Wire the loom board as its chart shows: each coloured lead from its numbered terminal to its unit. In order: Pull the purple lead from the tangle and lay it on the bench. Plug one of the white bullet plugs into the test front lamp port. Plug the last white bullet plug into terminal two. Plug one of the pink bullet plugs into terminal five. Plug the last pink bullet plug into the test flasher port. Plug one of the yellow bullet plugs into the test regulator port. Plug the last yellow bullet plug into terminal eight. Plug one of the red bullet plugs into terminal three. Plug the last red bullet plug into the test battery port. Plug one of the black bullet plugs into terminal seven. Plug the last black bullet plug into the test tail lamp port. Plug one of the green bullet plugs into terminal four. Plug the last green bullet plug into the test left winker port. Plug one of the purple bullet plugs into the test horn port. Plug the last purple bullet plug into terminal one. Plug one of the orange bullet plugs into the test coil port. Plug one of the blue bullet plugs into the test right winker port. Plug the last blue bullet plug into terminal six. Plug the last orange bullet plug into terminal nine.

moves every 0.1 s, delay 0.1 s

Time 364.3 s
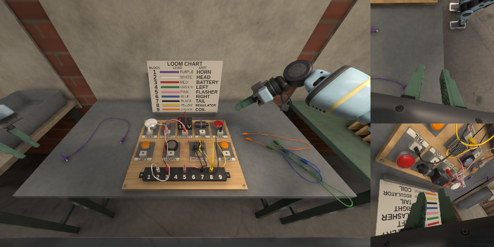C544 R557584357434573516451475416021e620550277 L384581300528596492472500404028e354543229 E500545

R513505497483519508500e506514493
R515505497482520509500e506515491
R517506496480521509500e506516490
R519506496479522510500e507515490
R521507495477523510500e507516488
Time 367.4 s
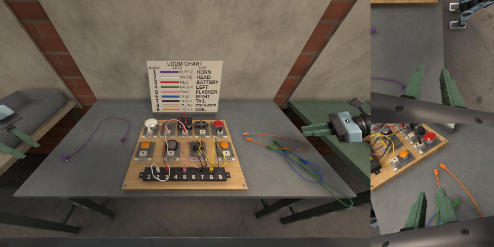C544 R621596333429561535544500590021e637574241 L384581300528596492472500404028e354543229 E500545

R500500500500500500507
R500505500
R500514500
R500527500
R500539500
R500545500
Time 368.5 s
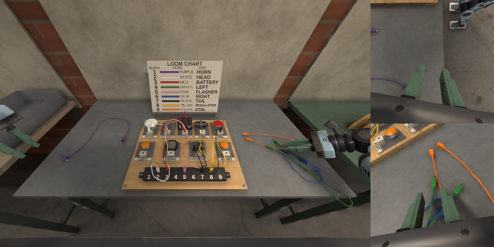C544 R621623333429561535544500590028e632584242 L384581300528596492472500404028e354543229 E500545

hold
hold
R499500500499500500491
R496501503499502498500
R491503506498505496500
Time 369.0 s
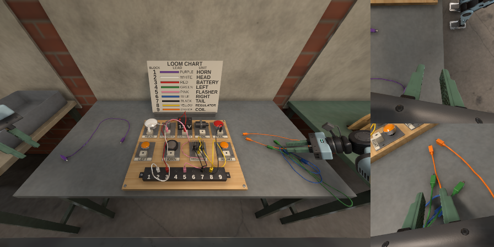C544 R620624333429561534544500590019e632584242 L384581300528596492472500404028e354543229 E500545

R483505509496509493500
R477506511495512491500
R477508511495512491500
R481509510495511493500
R488512507497507496500
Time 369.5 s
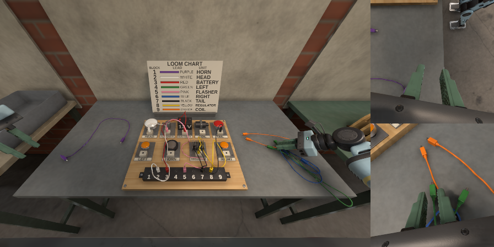C544 R611627338444572540558500582019e633584240 L384581300528596492472500404028e354543229 E500545

R493515504499503498500
R497513502
R500506501
R500502500
hold
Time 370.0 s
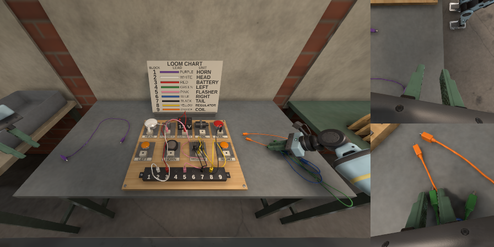C544 R608633340449576541563500578019e631586241 L384581300528596492472500404028e354543229 E500545

R500500500500500500481
hold
hold
hold
hold
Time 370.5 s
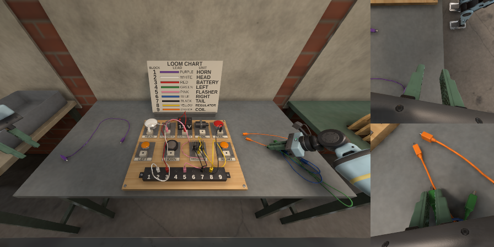C544 R608633340449576541563500578011e631587241 L384581300528596492472500404028e354543229 E500545

hold
R500490499499498499500
R500478498498497497500
R501462498496495495500
R501451497494492493500
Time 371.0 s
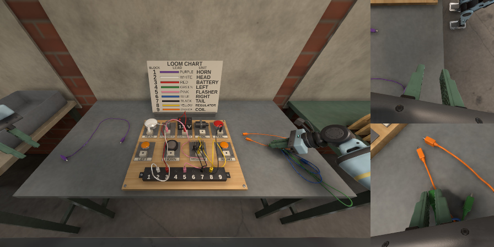C544 R608627339450578538561500580011e632584241 L384581300528596492472500404028e354543229 E500545

R501441498493490490500
R502439499492489488500
R503439502491488485500
R503442506491488482500
R504447512491487479500
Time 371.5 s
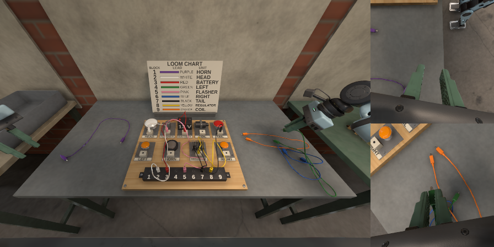C544 R609596339464591518544500590011e632572254 L384581300528596492472500404028e354543229 E500545

R504454515490487477500
R504461516492488477500e476461540
R504465516494489478500e481454529
R505467516495490479500e482452521
R506462518496489477500e478448519
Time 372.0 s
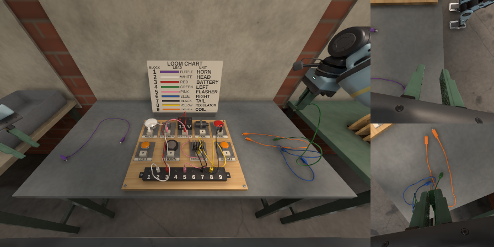C544 R611574347501600500523500597011e621552276 L384581300528596492472500404028e354543229 E500545

R507460519496488475500e473451518
R507456521497488474500e468459517
R506455520499487474500e470466515
R506453519500486474500e474472509
R505451516501485475500e481475504
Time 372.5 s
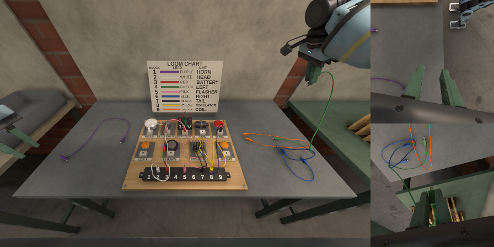C544 R615551357545589500500500600011e607528285 L384581300528596492472500404028e354543229 E500545

R504447513502484476500e489475498
R503443509504483477500
R502440503505483479500
R502436498506482480500
R502434493506481483500
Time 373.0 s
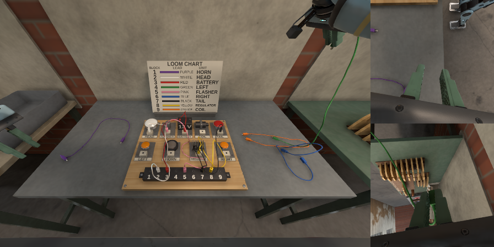C544 R617521362575562524470500595011e603515283 L384582300528596492472500404028e354543229 E500545

R500435488506480486500e520478473
R499437483506481489500e520479470
R499438478505482491500e519482470
R498441475504482494500e517485472
R497442473504482496500e515486473
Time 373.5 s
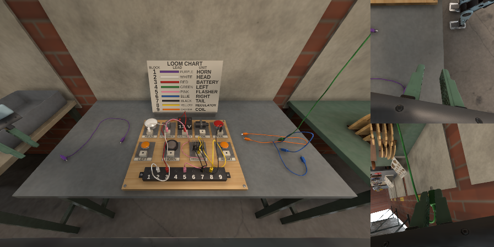C544 R617486353572541556439500579011e613504269 L384581300528596492473500404028e354543229 E500545

R497443471504483497500e512491477
R497445470503483497500e507495485
R498450471503484497500e503496492
R498457475503487498500e500495496
R498469483502491499500e497495499
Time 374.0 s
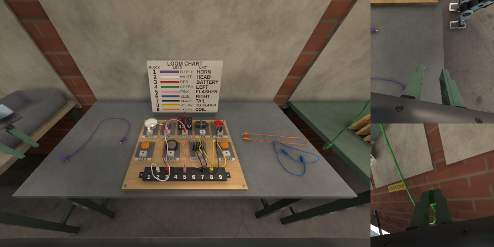C544 R615457337553533578417500556011e618499259 L384581300528596492472500404028e354543229 E500545

R499482491501495499500
R500493497
hold
R500500500
hold
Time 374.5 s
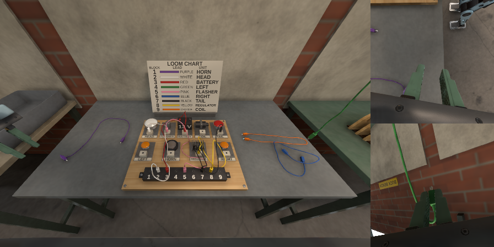C544 R615450334548531582414500550011e617498258 L384581300528596492472500404028e354543229 E500545

hold
hold
hold
hold
hold
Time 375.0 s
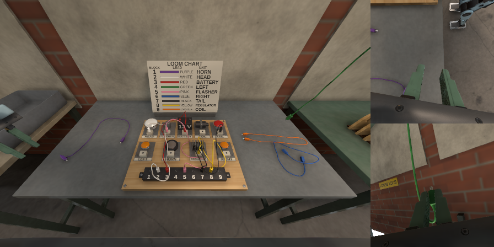C544 R615450334548531582414500551011e617498258 L384581300528596492472500404028e354543229 E500545

hold
hold
hold
hold
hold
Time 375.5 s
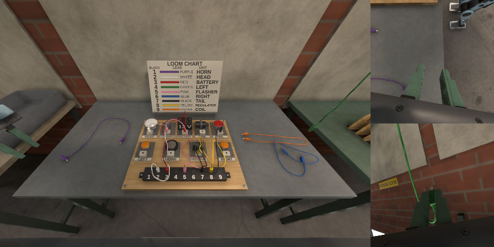C544 R615450334548531582414500551011e617498258 L384581300528596492472500404028e354543229 E500545

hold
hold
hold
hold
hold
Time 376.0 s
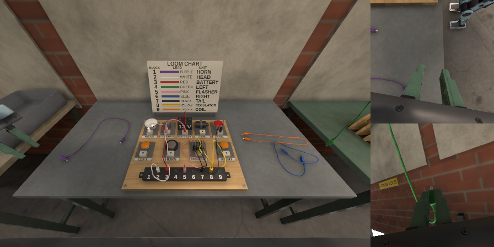C544 R615450334548531582414500551011e617498258 L384581300528596492472500404028e354543229 E500545

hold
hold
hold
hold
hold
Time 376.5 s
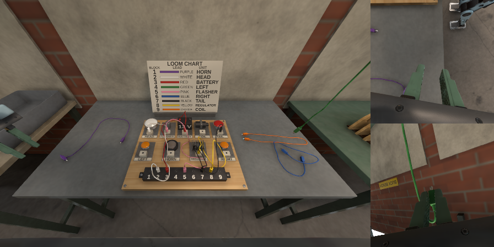C544 R615450334548531582414500551011e617498258 L384581300528596492472500404028e354543229 E500545

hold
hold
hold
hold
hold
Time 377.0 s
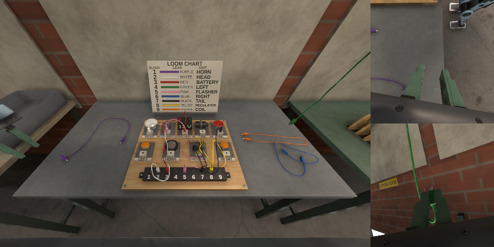C544 R615450334548531582414500551011e617498258 L384581300528596492472500404028e354543229 E500545

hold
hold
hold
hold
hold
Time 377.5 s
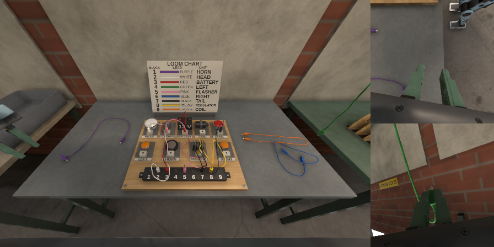C544 R615450334548531582414500551011e617498258 L384581300528596492472500404028e354543229 E500545

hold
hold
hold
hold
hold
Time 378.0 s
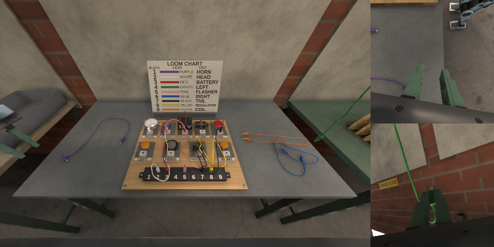C544 R615450334548531582414500551011e617498258 L384581300528596492472500404028e354543229 E500545

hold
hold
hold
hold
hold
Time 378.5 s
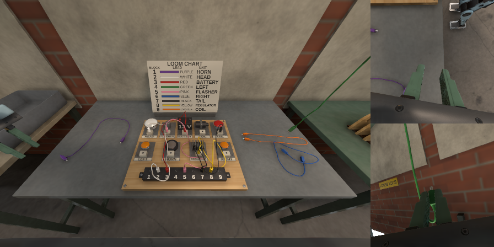C544 R615450334548531582414500551011e617498258 L384581300528596492472500404028e354543229 E500545

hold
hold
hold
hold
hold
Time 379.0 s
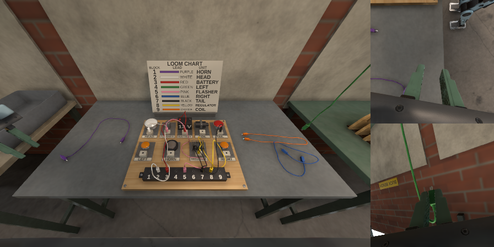C544 R615450334548531582414500551011e617498258 L384581300528596492472500404028e354543229 E500545

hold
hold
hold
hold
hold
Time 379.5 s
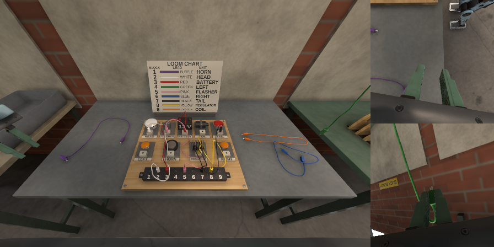C544 R615450334548531582414500551011e617498258 L384581300528596492472500404028e354543229 E500545

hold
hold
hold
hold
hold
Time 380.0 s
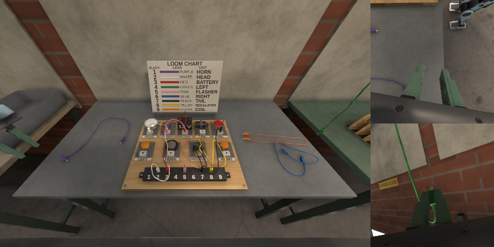C544 R615450334548531582414500551011e617498258 L384581300528596492472500404028e354543229 E500545

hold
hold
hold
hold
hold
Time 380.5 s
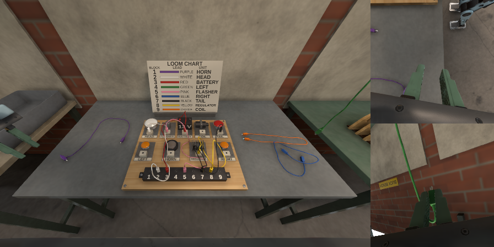C544 R615450334548531582414500551011e617498258 L384581300528596492472500404028e354543229 E500545

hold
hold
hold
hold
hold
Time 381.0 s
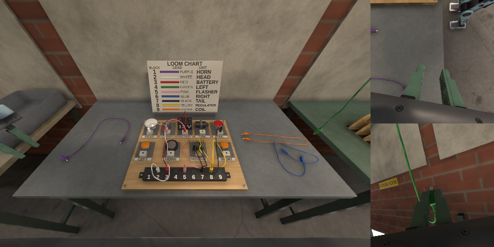C544 R615450334548531582414500551011e617498258 L384581300528596492472500404028e354543229 E500545

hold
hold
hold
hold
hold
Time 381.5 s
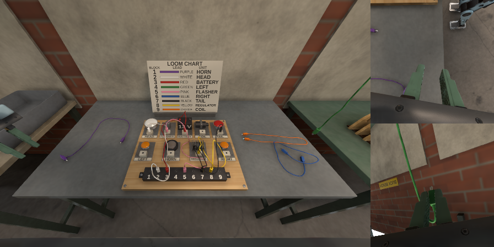C544 R615450334548531582414500551011e617498258 L384581300528596492472500404028e354543229 E500545

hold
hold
R498512500500499500500
R496526500499499501500
R493543500498498501500
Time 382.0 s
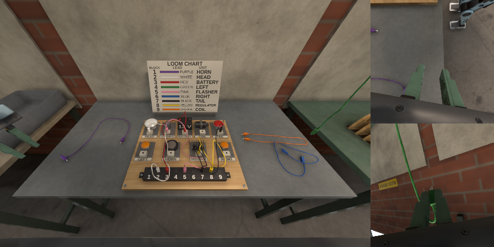C544 R614454334547531582413500550011e618499258 L384581300528596492472500404028e354543229 E500545

R488554501497497502500
R477560503495496503500e517526499
R465557506493496503500e507517504
R453547509492496504500e495507513
R444539512491495504500e484500522
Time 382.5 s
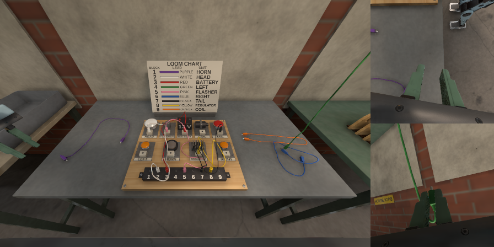C544 R602482335541540582411500545011e626512258 L384581300528596492472500404028e354543229 E500545

R439529514491495504500e475493527
R437525514490495504500e469491529
R436523514490494505500e467486524
R437525513490494504500e466487522
R437526510491495504500e465488520
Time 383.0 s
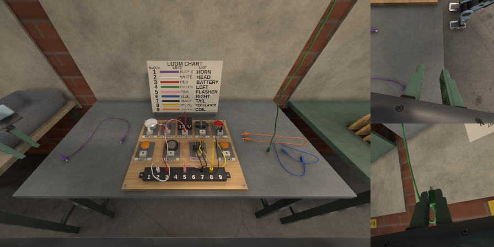C544 R569497343530557577407500536011e613509271 L384581300528596492472500404028e354543229 E500545

R438530508492495503500e467490517
R440534504492494503500e469497517
R443537498492494503500e472504518
R447544494493494502500e474503515
R450545490494494502500e478502511
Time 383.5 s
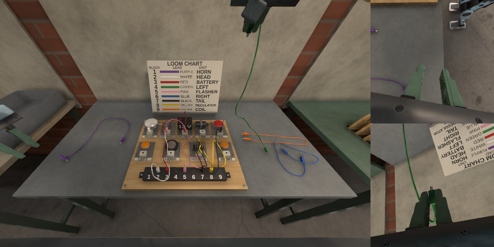C544 R537516344520569569404500527011e595505282 L384581300528596492472500404028e354543229 E500545

R456548485495494502500e482508512
R459552480495494501500
R464552477497495501500
R468555475497495500500
R473554472498495500500e487519512
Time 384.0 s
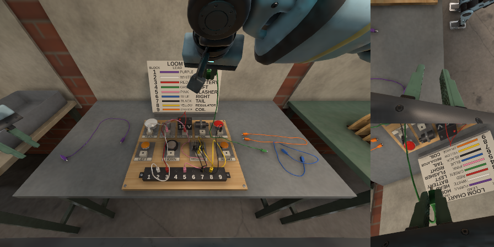C544 R514543335512575565402500517011e585511289 L384581300528596492472500404028e354543229 E500545

R475555470498496501500e485518511
R476555469499496501500e481519511
R477555470499495500500
R477556470499495500500
R476556469499496500500
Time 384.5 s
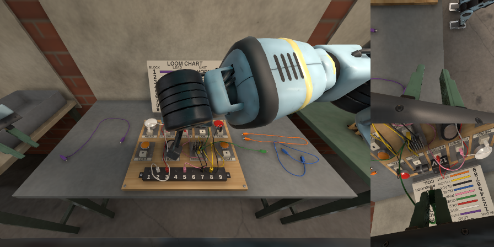C544 R501572318506576564400500509011e575521295 L384581300528596492473500404028e354543229 E500545

R478556470499496500500e468529508
R480555472498496500500e472529506
R485550479498496500500e476528503
R490546486e482527502
R494541492499498501500e489525501
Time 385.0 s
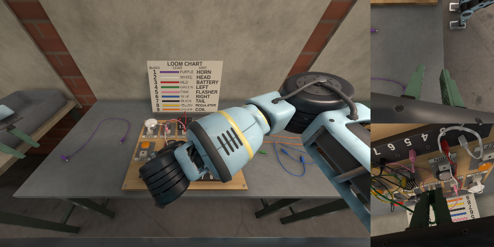C544 R491601305502578563400500502011e560538300 L384581300528596492472500404028e354543229 E500545

R496539495499498500500e492525500
R498533498e495519500
R500525499499499500500
R500514499
R500504500
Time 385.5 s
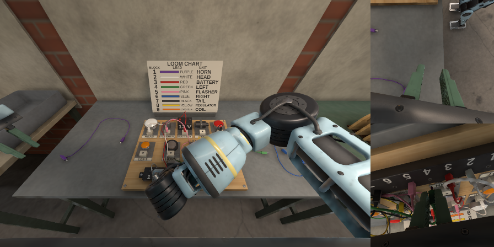C544 R490618303500579561400500500011e556549300 L384581300528596492472500404028e354543229 E500545

hold
hold
hold
hold
hold
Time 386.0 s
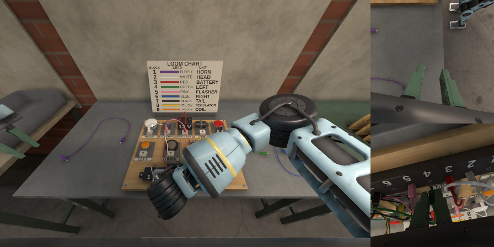C544 R490619303500579561400500500011e556550300 L384581300528596492472500404028e354543229 E500545

hold
hold
hold
hold
hold
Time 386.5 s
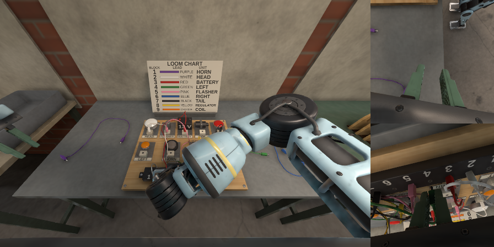C544 R490619303500579561400500500011e556550300 L384581300528596492472500404028e354543229 E500545

R500505500501500500500
R500510500502500500500
R500512500502500500500
R500511500
R500511499
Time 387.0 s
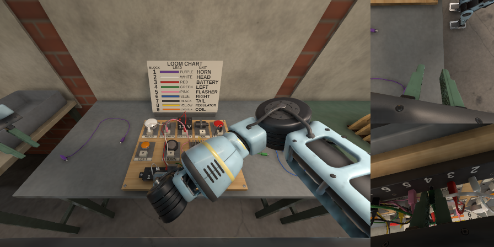C544 R490622303501577563400500500011e555552299 L384581300528596492472500404028e354543229 E500545

R500512500
R500511500
hold
R500503500
R500501500e501496500
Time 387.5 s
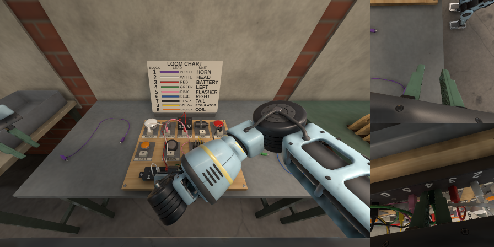C544 R490624303500576564400500500011e554554299 L384581300528596492472500404028e354543229 E500545

hold
R500500499
hold
hold
R500500499500500500510
hold
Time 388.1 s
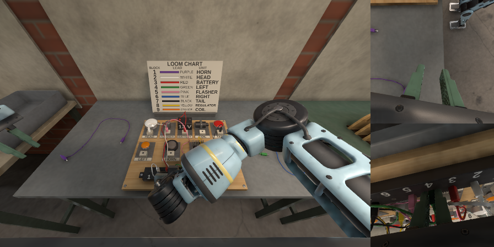C544 R490624303500577563400500500011e554553299 L384582300528596492472500404028e354543229 E500545

hold
hold
R500499500
R500491495
R501481490499499500500
R502470488497497500500
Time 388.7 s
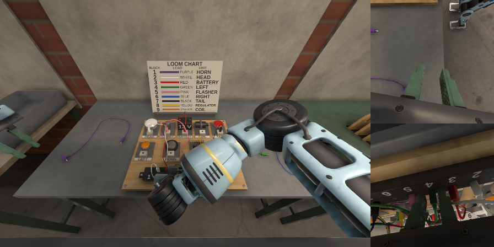C544 R490623302500577563400500500021e554553299 L384581300528596492472500404028e354543229 E500545

R505464489494493500507e519474503
R512463495489487499500e536469501
R520467502484483497500e554471498
R528479507482480496500e563479493
R534492509481479495500e562487488
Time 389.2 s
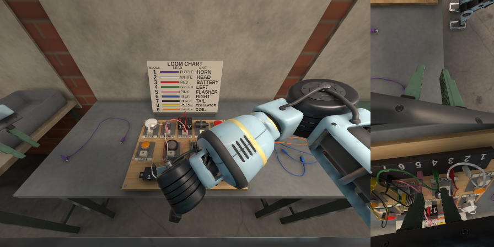C544 R495605298492586550402501483028e569540300 L384581300528596492472500404028e354543229 E500545

R538499510482479494500e556495485
R540501511483479493500e548497484
R542504511483479491500
R542502511484479489500
R543502511485479488500
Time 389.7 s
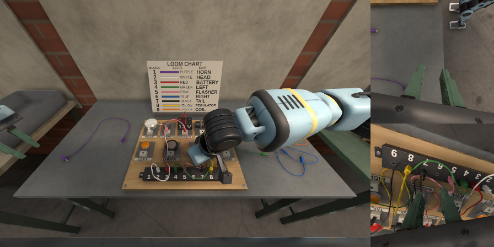C544 R515604304490598515416500446028e597536292 L384581300528596492473500404028e354543229 E500545

R543502511486479487500
R545501512487478485500
R544501513489478485500
R545501513490479484500e499495500
R545500514491479483500e496492501
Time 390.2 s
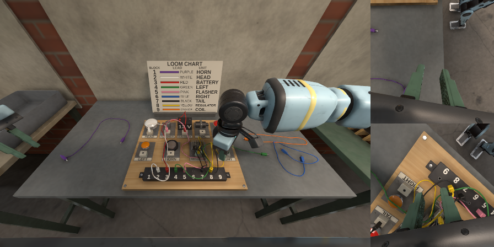C544 R538604310513599491443500418028e603536289 L384581300528596492473500404028e354543229 E500545

R545499515492479482500
R545499516494478481500
R545500517496478481500
R545499518497479481500
R543502517498479481500e498494500
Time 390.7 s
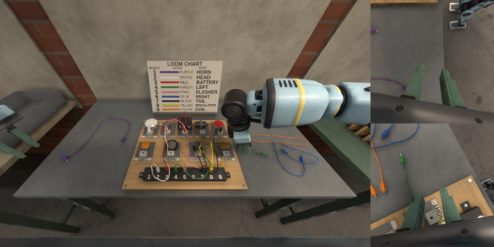C544 R563604318547587490479500402028e602534289 L384582300528596492472500404028e354543229 E500545

R540507517500478480500
R533512516502479482500
R527515514502482484500
R519514510502486488500
R511511507502491492500
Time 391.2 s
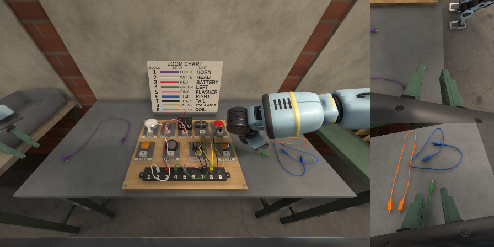C544 R582609326573567511515499401028e602534289 L384581300528596492472500404028e354543229 E500545

R505506503502495496500
hold
hold
hold
R504506501500504500500
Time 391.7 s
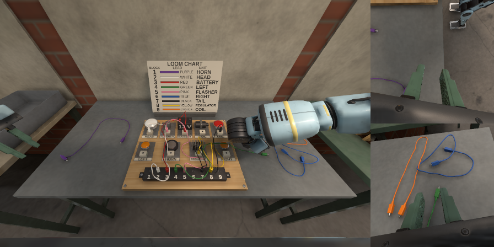C544 R585612328577562519524500403028e601535290 L384581300528596492472500404028e354543229 E500545

R509514502500509500500
R515524502500516500500
R518530503500520501500
R519532503500521501500
R517529503500518501500e492522504
